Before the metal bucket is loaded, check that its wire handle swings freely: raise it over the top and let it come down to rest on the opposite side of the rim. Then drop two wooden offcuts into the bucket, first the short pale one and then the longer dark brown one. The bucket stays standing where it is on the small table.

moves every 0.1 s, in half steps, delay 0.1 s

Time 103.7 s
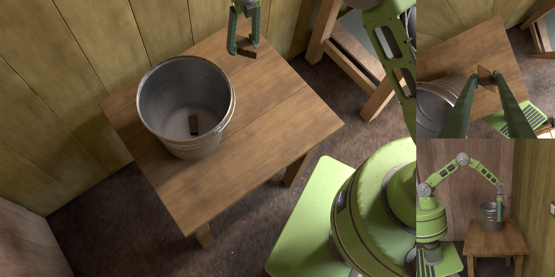C567 R513755436499600502595500531049e560616371

R445422451
R440432444499500502500
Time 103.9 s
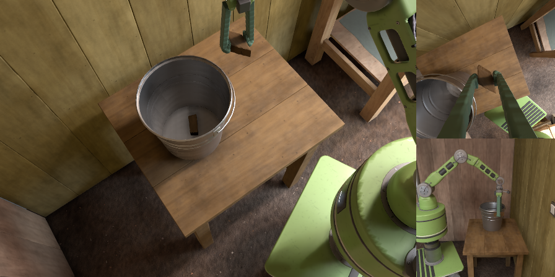C567 R507745431499600502595500531049e560612366

R434446436
R429472429
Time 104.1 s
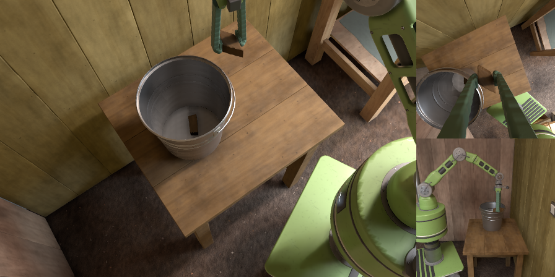C567 R501737425499600502595500531049e558608361

R426496427
R432526426
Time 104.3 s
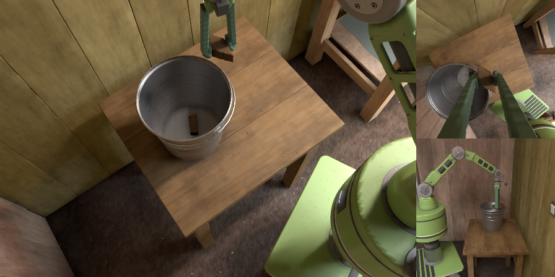C567 R493733417499600502595501531049e556607356

R438550431
R447570439
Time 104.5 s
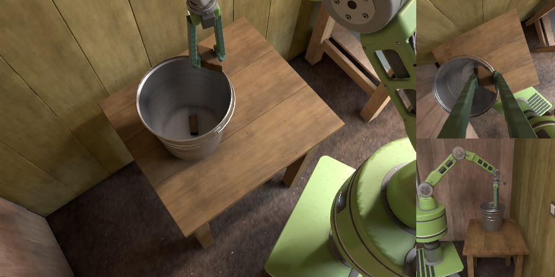C567 R485736409499600502595500531049e551608353

R455582448499500502500
R464590456
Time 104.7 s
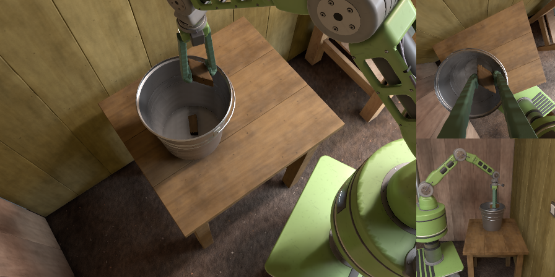C567 R480741404499600502595500531049e546611351

R470596461499500502500
R475602468
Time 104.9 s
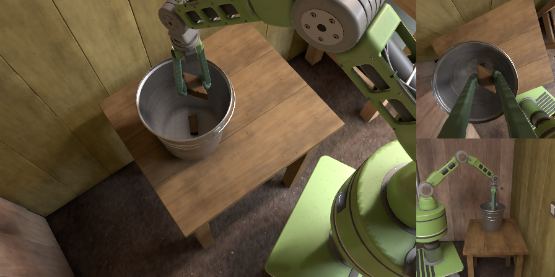C567 R475753397500600501595500531049e541616351

R479604475
R486604480499500502500
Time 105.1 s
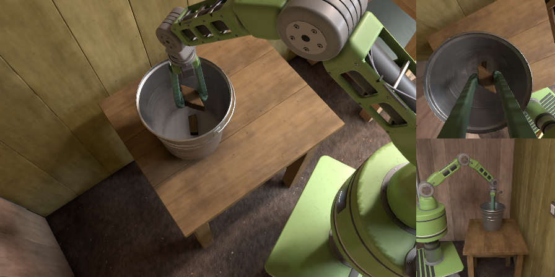C567 R472765393500600500595500531049e536622352

R489604485
R492604491
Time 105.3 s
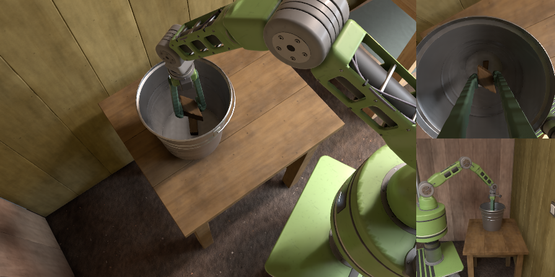C567 R471776391500600500595500531049e532629353

R495600493
R498578496502500501500
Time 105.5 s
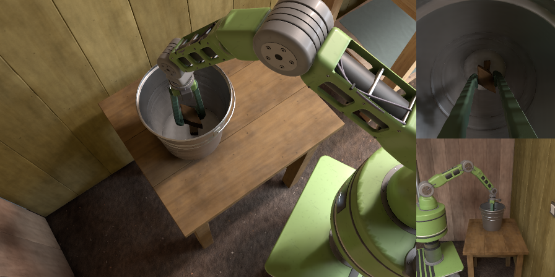C567 R470788390500600500595500531049e528637354

R498552499502500501522
R500524500
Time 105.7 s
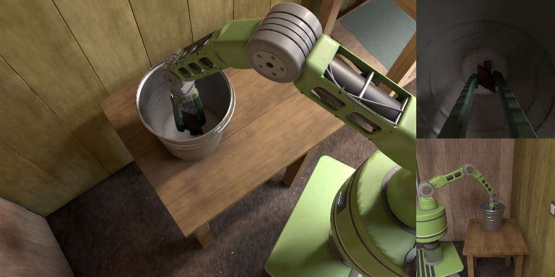C567 R469798389500600500595500531049e525644355

hold
hold
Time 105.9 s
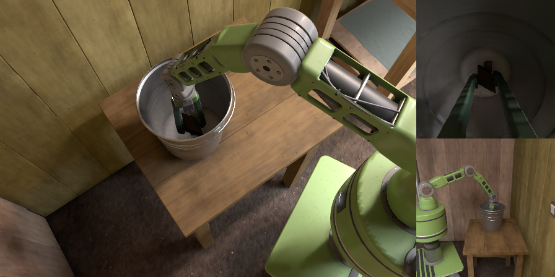C567 R469801389500600500595500531049e525647356

hold
R500500500
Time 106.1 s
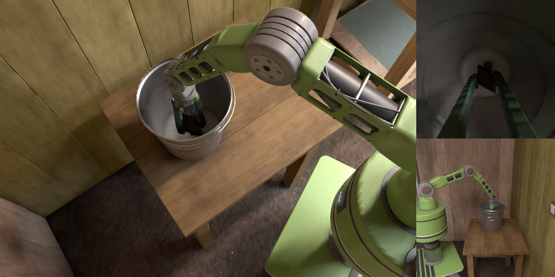C567 R469801389500600500595500531049e525646356

hold
hold
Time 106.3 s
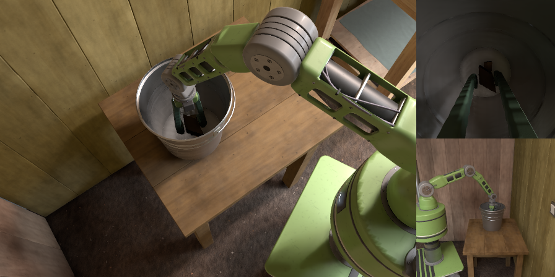C567 R469801389500600500595500531058e525646356

hold
hold
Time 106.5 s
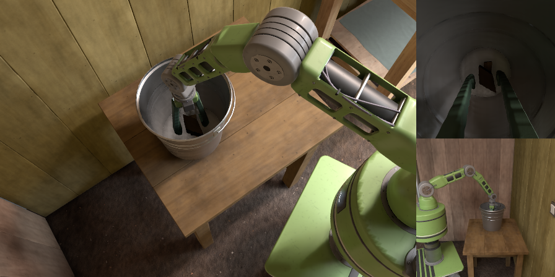C567 R469801389500600500595500531071e525646356

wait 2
R500476500
R500448500
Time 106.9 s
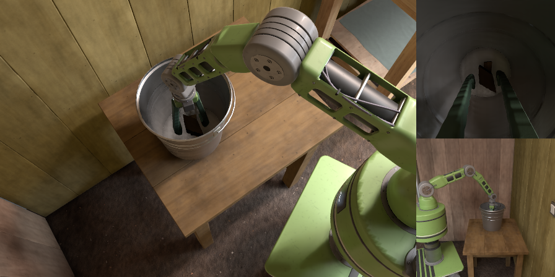C567 R469801389500600500595500531071e525646356

R500422500
R500410500
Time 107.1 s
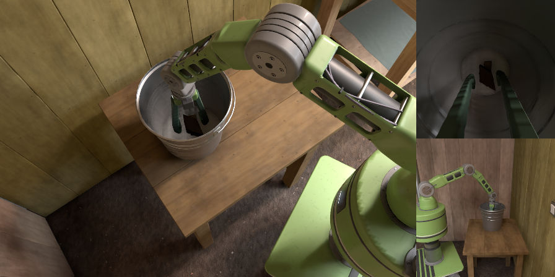C567 R469795389500600500595500531071e526642355

R500402500
R501400498
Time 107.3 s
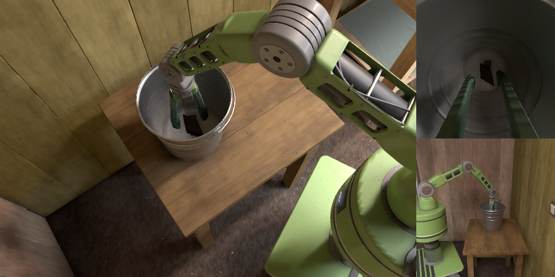C567 R469785389499600501595501531071e529635353

R503402497
R505402497
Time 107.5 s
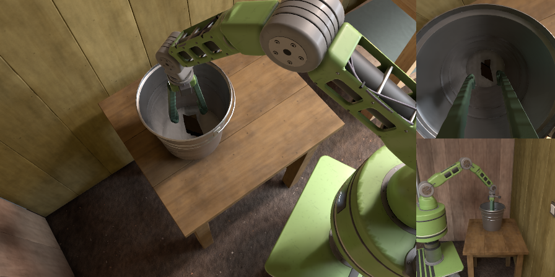C567 R469774389499600501595501531071e532627351

R508402496
R510402495
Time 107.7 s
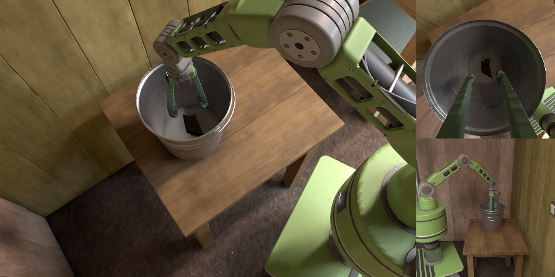C567 R470763389499600501595501531071e536621349

R512404492
R516404490
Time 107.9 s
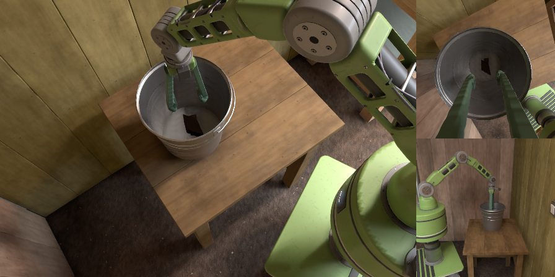C567 R471752388499600501595501531071e539614347

R518406489
R516414490
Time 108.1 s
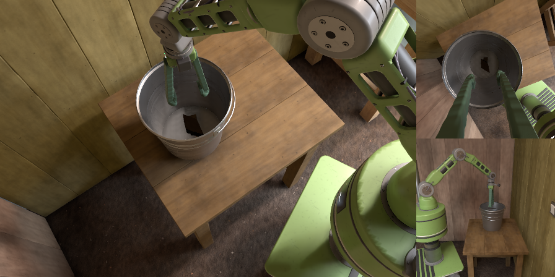C567 R473742387499600501595501531071e544608344

R512434492
R510456495
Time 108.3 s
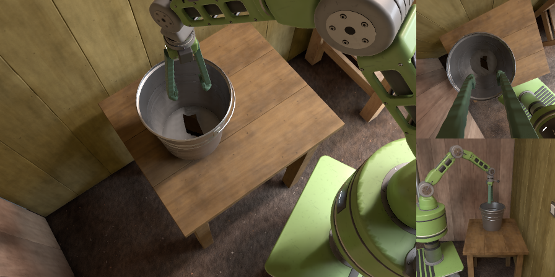C567 R475732386499600501595501531071e548603341

R504478498
hold
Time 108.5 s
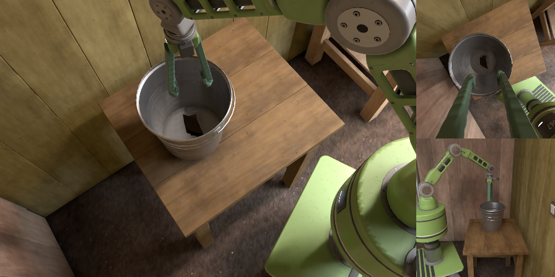C567 R476727386499600500595501531071e550601340

hold
hold
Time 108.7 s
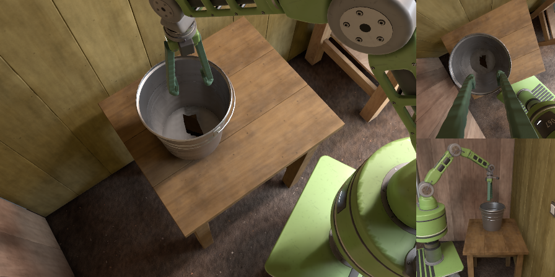C567 R476726385500600500595500531071e550601340

R500500500
hold
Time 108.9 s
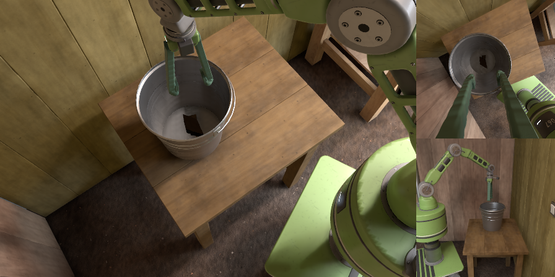C567 R476726385500600500595500531071e550601340

hold
hold
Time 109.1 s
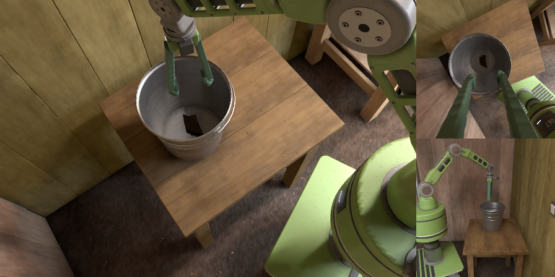C567 R476726385500600500595500531071e550601340

hold
hold
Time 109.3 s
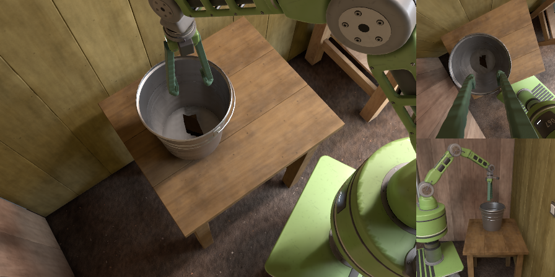C567 R476726385500600500595500531071e550601340

hold
hold
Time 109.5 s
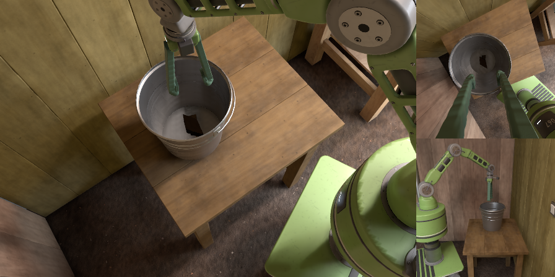C567 R476726385500600500595500531071e550601340

done
